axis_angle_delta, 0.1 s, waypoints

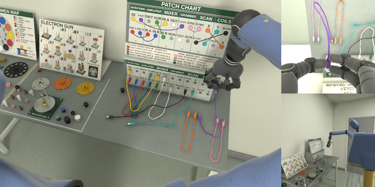R 770 -440 1112, 17 3 -98, 4 100 4, 5, tips 0 -15 159, 15 11 160, -15 14 161. Base. Camera 24 -310 1843, 63 19 -75, 29 -96 0

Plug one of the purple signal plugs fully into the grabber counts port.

position: 2.1 0.5 2.4; rotation: -0.96 0.04 0.29 1.6; gripper: 0.0; thumb: 0.0 0.5 -0.2; index: 0.0 -0.3 -0.2; middle: 0.0 -0.5 -0.2
base: 0.0 0.0 0.0
